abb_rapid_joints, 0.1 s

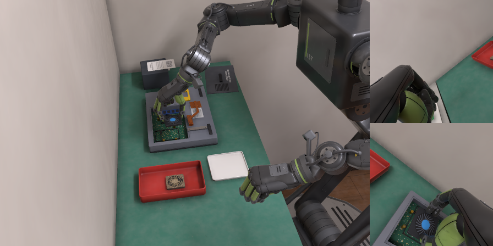R joints 74 44 -85 108 41 -77 77, 530 -167 899, 1 1 -100, 99 -13 1, 40, tips 14 19 124, 23 73 125, 6 75 125, -10 42 56, -22 42 51. L joints 35 98 -53 127 33 -18 58, 447 341 977, 40 -12 -91, -88 25 -42, 0, tips 22 -44 81, 17 -48 125, 6 -44 74, -10 -40 66, -22 -39 60. Torso joints 417. Base. Camera 727 1036 1769, -16 -79 -60, -96 25 -8
T_ROB_R: MoveAbsJ [73.8,43.7,-84.8,107.8,40.7,-76.5,76.9], vmax, fine, tool0;
T_ROB_R: g_MoveTo 40.3;
T_ROB_R: Set_thumb [14.1,18.6,124.2];
T_ROB_R: Set_index [23.1,72.5,124.8];
T_ROB_R: Set_middle [6.2,75.3,125.1];
T_ROB_R: Set_ring [-10.0,42.1,56.1];
T_ROB_R: Set_little [-21.8,41.9,50.7];
T_ROB_L: MoveAbsJ [34.9,97.5,-52.7,126.7,33.0,-18.1,58.3], vmax, fine, tool0;
T_ROB_L: g_MoveTo 0.0;
T_ROB_L: Set_thumb [21.5,-44.2,80.7];
T_ROB_L: Set_index [17.5,-47.7,124.5];
T_ROB_L: Set_middle [5.8,-43.7,74.1];
T_ROB_L: Set_ring [-9.9,-40.0,66.2];
T_ROB_L: Set_little [-22.4,-39.0,59.7];
Set_torso [416.6];
Set_base [0.0,0.0,0.0];

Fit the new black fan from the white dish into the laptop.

T_ROB_R: MoveAbsJ [72.6,43.1,-85.2,104.9,40.0,-76.3,77.5], vmax, fine, tool0;
T_ROB_R: g_MoveTo 25.7;
T_ROB_R: Set_thumb [15.6,30.2,122.3];
T_ROB_R: Set_index [22.7,68.5,124.0];
T_ROB_R: Set_middle [6.0,68.9,123.2];
T_ROB_R: Set_ring [-10.3,41.9,56.8];
T_ROB_R: Set_little [-21.3,41.4,51.2];
T_ROB_L: MoveAbsJ [35.0,97.5,-52.8,126.7,32.9,-18.1,58.4], vmax, fine, tool0;
T_ROB_L: Set_thumb [21.9,-45.1,80.3];
T_ROB_L: Set_index [17.5,-47.5,124.7];
T_ROB_L: Set_middle [5.8,-43.7,74.0];
T_ROB_L: Set_ring [-9.7,-40.2,66.5];
T_ROB_L: Set_little [-22.1,-38.5,60.2];
Set_base [-0.1,-0.1,0.0];
